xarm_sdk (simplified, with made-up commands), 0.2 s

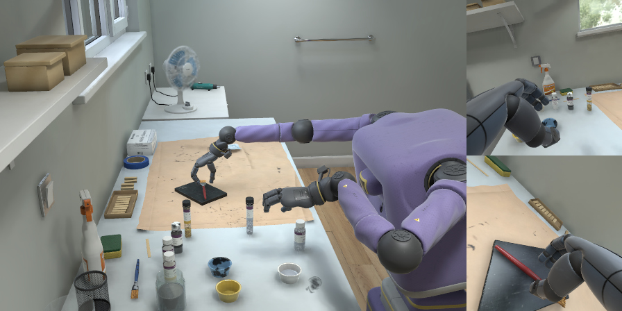R 756 -413 58, 0 0 -100, 100 3 0, 35, tips 17 14 106, 26 65 107, 7 65 107. L 548 121 201, 45 -47 -76, -89 -32 -33, 44, tips 17 -10 106, 26 -70 107, 7 -70 107. Camera 723 1364 828, -4 -93 -35, -100 5 -1
right.set_servo_cartesian([755.6, -413.0, 57.9, -179.9, 0.0, 91.7])
right.set_gripper_position(364)
right.move_thumb(16.6, 14.0, 105.8)
right.move_index(26.3, 64.9, 106.9)
right.move_middle(7.2, 64.9, 106.9)
left.set_servo_cartesian([548.3, 121.3, 200.6, -156.4, -34.1, -84.2])
left.set_gripper_position(452)
left.move_thumb(16.6, -10.4, 105.7)
left.move_index(26.3, -69.9, 106.8)
left.move_middle(7.2, -69.9, 106.8)

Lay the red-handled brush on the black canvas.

right.set_servo_cartesian([736.4, -408.6, 89.3, -179.8, -0.2, 91.7])
right.set_gripper_position(407)
right.move_thumb(16.6, 12.5, 105.7)
right.move_index(26.3, 67.7, 106.7)
right.move_middle(7.2, 66.9, 106.7)
left.set_servo_cartesian([547.9, 121.2, 200.5, -156.4, -34.1, -84.2])
left.move_thumb(16.4, -9.8, 105.8)
left.move_index(26.3, -69.7, 106.7)
left.move_middle(7.2, -70.2, 106.8)
